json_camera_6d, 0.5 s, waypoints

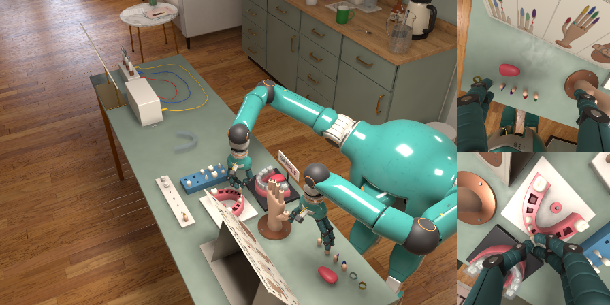R 43 118 1610, 4 77 64, -95 -17 25, 0, tips 0 -8 145, 12 9 147, -12 6 145. L 254 246 1344, 4 77 63, -70 -43 57, 126, tips 0 75 145, 12 -74 147, -12 -74 147. Base. Camera 2039, -4 -77 -63
{"right": {"position": [0.043, 0.118, 1.610], "rotation": [-0.304, 0.618, -0.725, -0.952, -0.169, 0.255], "gripper": 0.000, "thumb": [0.000, -0.008, 0.145], "index": [0.012, 0.009, 0.147], "middle": [-0.012, 0.006, 0.145]}, "left": {"position": [0.254, 0.246, 1.344], "rotation": [-0.709, 0.468, -0.528, -0.704, -0.425, 0.569], "gripper": 0.126, "thumb": [0.000, 0.075, 0.145], "index": [0.012, -0.074, 0.147], "middle": [-0.012, -0.074, 0.147]}, "base": [0.000, 0.000, 0.000]}

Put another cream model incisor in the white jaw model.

{"right": {"position": [0.041, 0.128, 1.618], "rotation": [-0.364, 0.606, -0.707, -0.931, -0.207, 0.301], "gripper": 0.000, "thumb": [0.000, -0.006, 0.144], "index": [0.012, 0.004, 0.145], "middle": [-0.012, 0.007, 0.146]}, "left": {"position": [0.254, 0.246, 1.344], "rotation": [-0.709, 0.468, -0.528, -0.704, -0.425, 0.569], "gripper": 0.126, "thumb": [0.000, 0.075, 0.145], "index": [0.012, -0.074, 0.147], "middle": [-0.012, -0.074, 0.147]}, "base": [0.000, 0.000, 0.000]}
